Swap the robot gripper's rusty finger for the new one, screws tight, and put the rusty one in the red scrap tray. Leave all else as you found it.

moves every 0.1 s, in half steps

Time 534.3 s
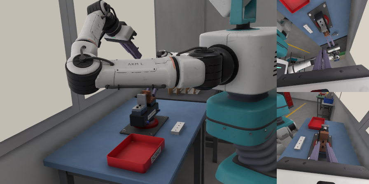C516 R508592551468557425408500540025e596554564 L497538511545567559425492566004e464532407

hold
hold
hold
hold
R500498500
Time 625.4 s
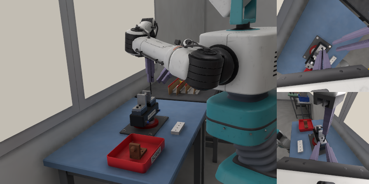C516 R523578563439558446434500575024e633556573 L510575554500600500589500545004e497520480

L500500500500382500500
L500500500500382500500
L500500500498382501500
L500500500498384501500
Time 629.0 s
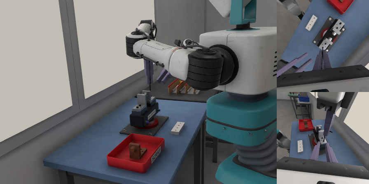C516 R523578563439558446434500575024e633556573 L509578554500600499403500476004e498523482

L504494501500568500500
L500486500500516500500
L497486499500456500500
L497494499500408500500
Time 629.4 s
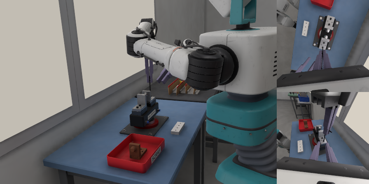C516 R523578563439558446434500575024e633556573 L509576554500600499400500492004e499522482

L496500499500386500500
L495500497500382500500
L496500495500382500500
L497500497500384500500
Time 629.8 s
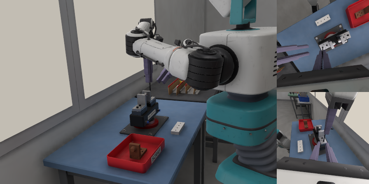C516 R523578563439558446434500575024e633556573 L508576553500600499443499418004e498522481

L499500496500384500500
L499500496500382500500
L501500496500382500500
L503500495500382500500
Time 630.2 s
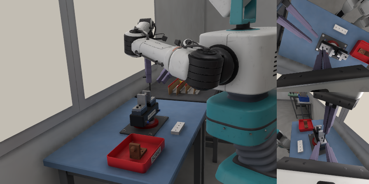C516 R523578563439558446434500575024e633556573 L508576553500600499527499404004e496521480

L506498498500384500500
L507498502500384500500
L508500504500382500500
L508500504500382500500
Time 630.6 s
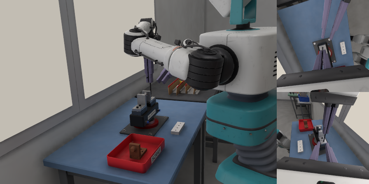C516 R523578563439558446434500575024e633556573 L509576553501600500591499460004e496521480

L506500504500382500500
L504500505501382502500
L503500503501384502500
L501500502500384500500
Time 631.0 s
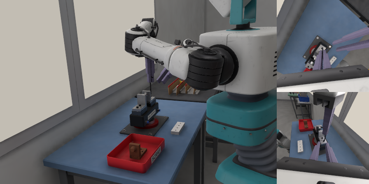C516 R523578563439558446434500575024e633556573 L510576554499600500589500545004e497520480

L500500500500382500500
L500500500500382500500
L500500500500384500500
L500500500500382500500
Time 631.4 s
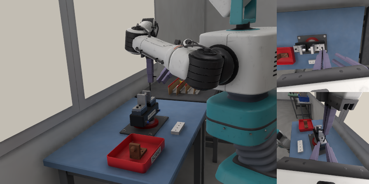C516 R523578563439558446434500575024e633556573 L510576554499600500522500598004e498519480

L500500500500382500500
L499500498500392500500
L499504498500432500500
L500508500
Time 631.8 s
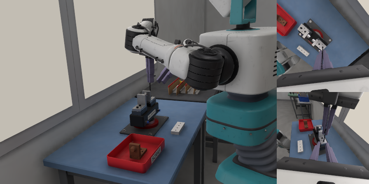C516 R523578563439558446434500575024e633556573 L510576553499600500451500587004e498518480

L500510500499496498500
L500510500
L500506500500500500500
hold
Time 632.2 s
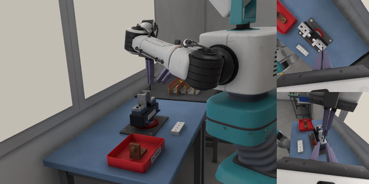C516 R523578563439558446434500575024e633556573 L510577553500600500449500586004e497519480

hold
L501502497500548500500
L501502496500598500500
L501502496500616500500
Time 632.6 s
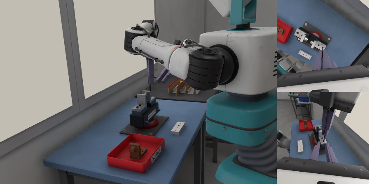C516 R523578563439558446434500575024e633556573 L510578553499600500483500598004e497519480

L500502494500618500500
L498502494500618500500
L498502494497616499500
L497502497497616499500
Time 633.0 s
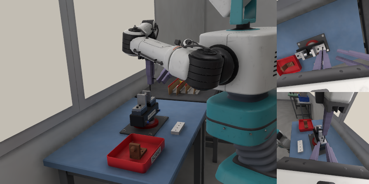C516 R523578563439558446434500575024e633556573 L510578552500600500565500576004e495520479

L497502497500618500500
L495502497500618500500
L496502499500618500500
L496502499498616501500
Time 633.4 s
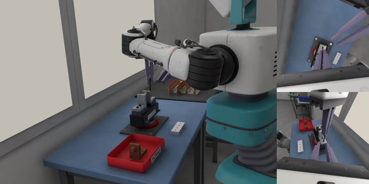C516 R523578563439558446434500575024e633556573 L509578552500600500600500508004e494521479

L496502501500616500500
L494502502499618498500
L495502504499618498500
L497502503500618500500
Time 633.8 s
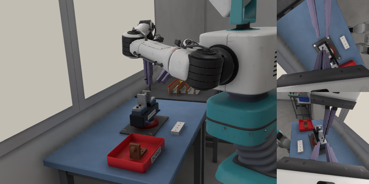C516 R523578563439558446434500575024e633556573 L508578552501600500570499428004e495522479

L499502504501618502500
L499502504501616502500
L499502504500616500500
L501502504498618501500
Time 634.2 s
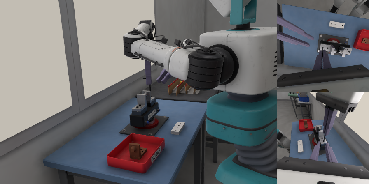C516 R523578563439558446434500575024e633556573 L508578553501600500478500402004e496523480

L502502506498618501500
L503502503500618500500
L503502503500618500500
L505502503500618500500
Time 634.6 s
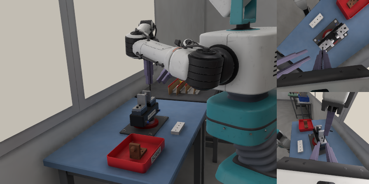C516 R523578563439558446434500575024e633556573 L509578554500600499410500456004e498523481

L504500501500608500500
L502494499500568500500
L500486500500516500500
L498486501500454500500
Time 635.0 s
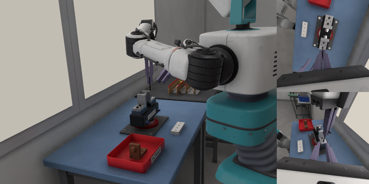C516 R523579563439558446434500575024e633556573 L509577554500600499400500504004e498523482

L497494499500408500500
L495500497500388500500
L495500497500384500500
L497500497500382500500
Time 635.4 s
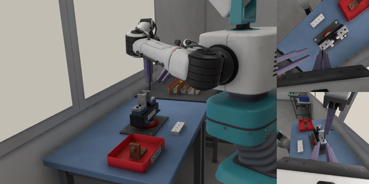C516 R523578563439558446434500575024e633556573 L508576554500600499426499433004e498522481

L499500496500382500500
L499500496500382500500
L498500494500384500500
L500500494500384500500
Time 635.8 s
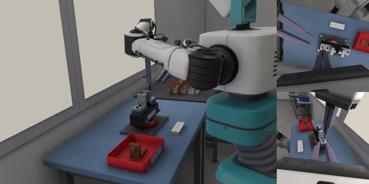C516 R523578563439558446434500575024e633556573 L508576553500600499505499400004e497522480

L503498495500382500500
L506498500500382500500
L507500502500382500500
L508500504500384500500
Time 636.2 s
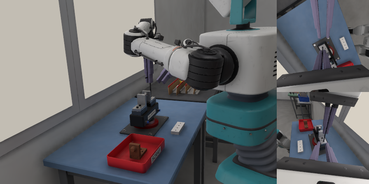C516 R523578563439558446434500575024e633556573 L509576552500600499581499441004e496521480

L508500504500384500500
L506500504501382502500
L504500505501382502500
L503500503500382500500
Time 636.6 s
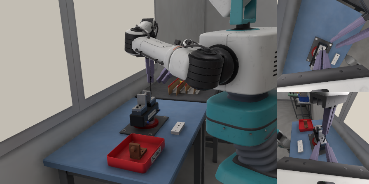C516 R523578563439558446434500575024e633556573 L510576553500600500597500525004e497520480

L501500502500382500500
L500500500500384500500
L500500500500384500500
L500500500500382500500
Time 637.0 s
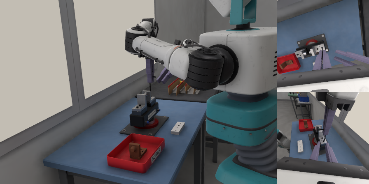C516 R523578563439558446434500575024e633556573 L510576554500600500543500590004e498519480

L500500500500382500500
L500500500500382500500
L499500498498390501500
L499504498498432501500
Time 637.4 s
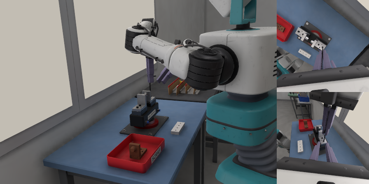C516 R523578563439558446434500575024e633556573 L510576554500600500467500594004e498518480

L500508500500476500500
L500510500
L500508500
L500506500
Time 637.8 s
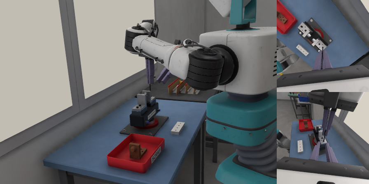C516 R523578563439558446434500575024e633556573 L510578553499600500449500586004e498519480

hold
hold
L501502497500550500500
L503502495500598500500
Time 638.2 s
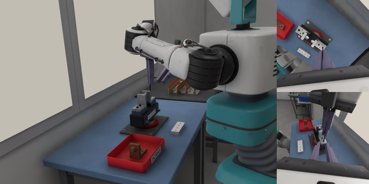C516 R523578563439558446434500575024e633556573 L510578553499600500472500596004e497519480

L500502494500616500500
L500502494499618498500
L498502494497616499500
L498502494498616501500
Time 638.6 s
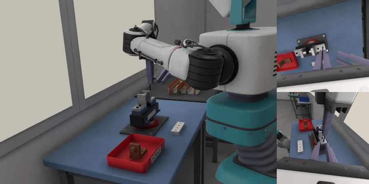C516 R523578563439558446434500575024e633556573 L510578552500600500556500583004e496520479

L496502495500618500500
L497502497500618500500
L495502497497616499500
L496502499498616501500
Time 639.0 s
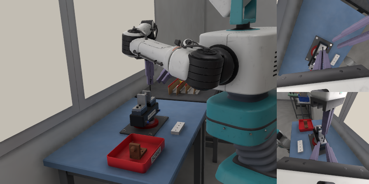C516 R523578563439558446434500575024e633556573 L509578552500600500600500509004e495521479

L496502499500618500500
L494502500499618498500
L494502502499618498500
L497502503498618501500
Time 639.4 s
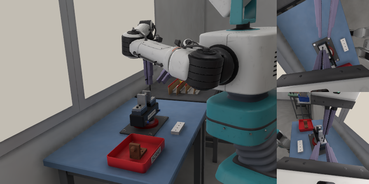C516 R523578563439558446434500575024e633556573 L508578552501600500570499428004e494522479

L497502503499618503500
L497502503500616500500
L499502504500616500500
L499502504500618500500
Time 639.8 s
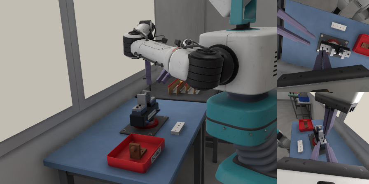C516 R523578563439558446434500575024e633556573 L508578553500600500489500401004e496523480

L501502504498618501500
L501502504500618500500
L503502503500618500500
L503502503500616500500
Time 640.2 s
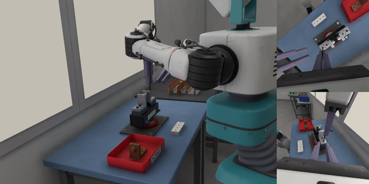C516 R523578563439558446434500575024e633556573 L508578554500600499416500446004e497523481

L505502503500616500500
L504500501500610500500
L504494501500570500500
L502486499500516500500
